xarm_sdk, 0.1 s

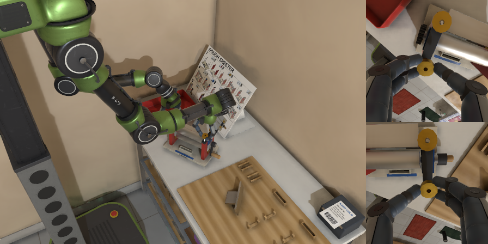R 544 -180 168, 0 1 -100, 48 -88 -1, 16, tips 0 -16 145, 12 16 146, -12 17 146. L 473 -23 168, 0 0 -100, 63 -78 0, 17, tips 0 17 144, 12 -16 146, -12 -18 146. Base. Camera -94 -996 1223, 39 61 -69, 84 -55 0
right.set_servo_cartesian([544.3, -180.3, 167.6, -179.7, -0.1, 28.9])
right.set_gripper_position(107)
right.move_thumb(0.0, -16.4, 144.5)
right.move_index(11.5, 16.4, 146.1)
right.move_middle(-11.5, 16.7, 146.5)
left.set_servo_cartesian([473.3, -22.9, 168.3, -179.8, 0.1, 38.8])
left.set_gripper_position(114)
left.move_thumb(0.0, 17.4, 144.4)
left.move_index(11.5, -15.5, 145.9)
left.move_middle(-11.5, -17.6, 146.1)
base.move(0.0, 0.0, 0.0)

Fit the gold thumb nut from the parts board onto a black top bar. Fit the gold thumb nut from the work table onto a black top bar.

right.set_servo_cartesian([543.7, -179.6, 160.8, -179.7, -0.2, 28.9])
right.set_gripper_position(7)
right.move_thumb(0.0, -5.3, 140.2)
right.move_index(11.5, 7.4, 143.2)
right.move_middle(-11.5, 5.9, 142.6)
left.set_servo_cartesian([472.6, -22.1, 161.7, -179.8, 0.1, 38.8])
left.set_gripper_position(17)
left.move_thumb(0.0, 7.1, 140.3)
left.move_index(11.5, -7.9, 143.5)
left.move_middle(-11.5, -6.2, 141.5)
